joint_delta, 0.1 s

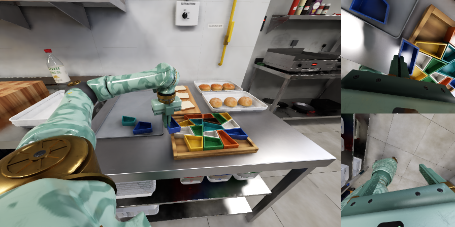R joints 170 72 -129 128 -104 125 -172, 348 -329 1088, 0 0 -100, -1 -100 0, 110. L joints 95 81 -73 119 137 -124 -30, 411 395 970, 0 0 -100, 94 -35 0, 3. Torso joints 250. Base. Head 50 34. Camera 161 68 1303, 53 64 -56, 77 -64 0

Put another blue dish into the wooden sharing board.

R505499502499501505497500 L549448459550515512504497 T497 B500500500
